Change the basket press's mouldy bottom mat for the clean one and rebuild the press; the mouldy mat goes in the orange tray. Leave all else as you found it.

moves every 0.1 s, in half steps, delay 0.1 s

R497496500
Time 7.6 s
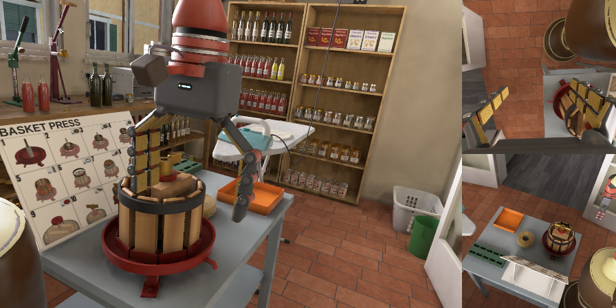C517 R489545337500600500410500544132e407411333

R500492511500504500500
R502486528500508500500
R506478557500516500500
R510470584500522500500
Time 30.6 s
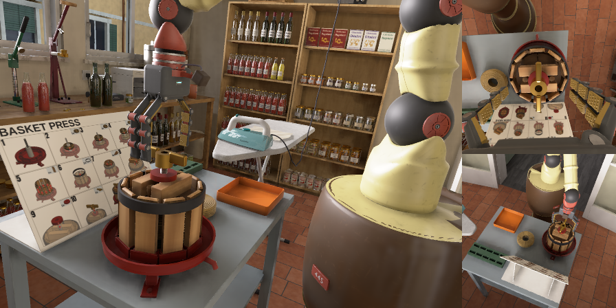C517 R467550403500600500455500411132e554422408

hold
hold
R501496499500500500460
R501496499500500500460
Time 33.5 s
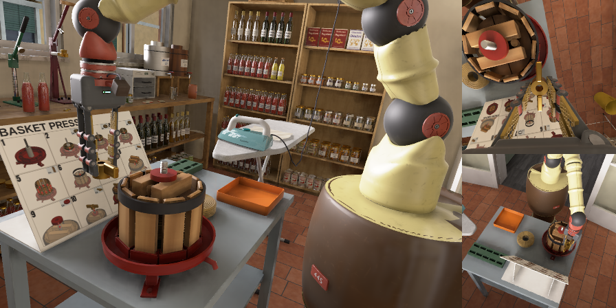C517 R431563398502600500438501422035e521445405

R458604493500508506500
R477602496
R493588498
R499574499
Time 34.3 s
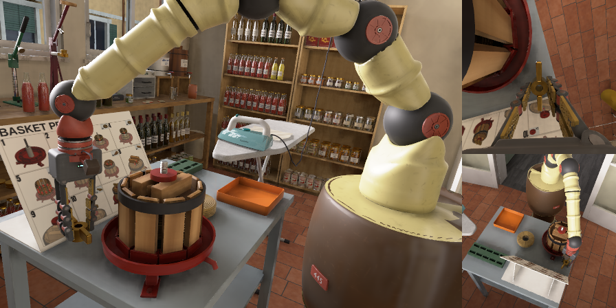C517 R422600397500600500434500425035e507467403

R503514500
R504502499
hold
hold
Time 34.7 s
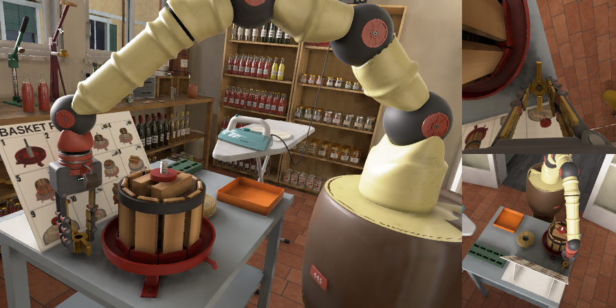C517 R422603397500600500434500425035e506469403

hold
hold
R503494497
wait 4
R501496499
R501500499
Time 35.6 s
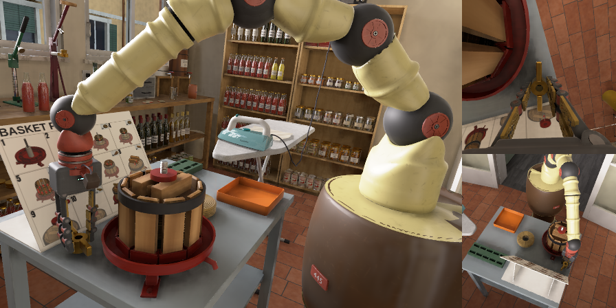C517 R422603397500600500434500425035e506469403

R503502500
R503504500
R503504500
R501506499
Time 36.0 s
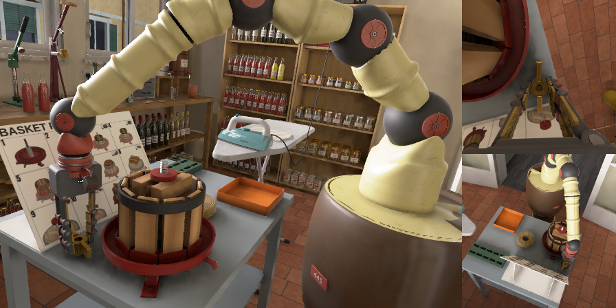C517 R422605397500600500434500425035e505470403

R501504499
R503504497
R504504499
R503504500
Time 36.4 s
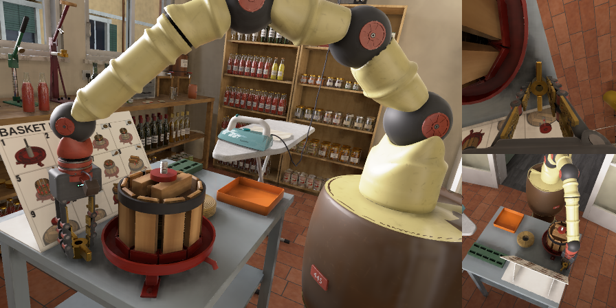C517 R422607397500600500434500425035e505471403

R503502500
R503494500
hold
hold
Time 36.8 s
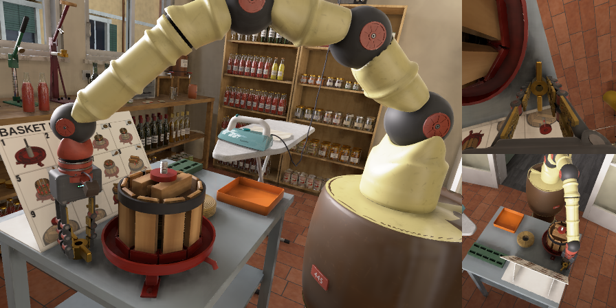C517 R422607397500600500434500425035e505471403

hold
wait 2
R503496500500502500539
hold
R503496500500500500500
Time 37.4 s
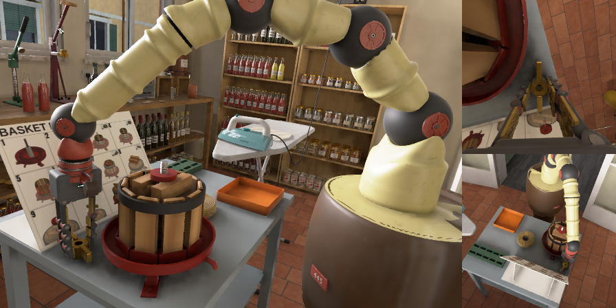C517 R422607397500600500434500425036e505471403

hold
hold
hold
hold
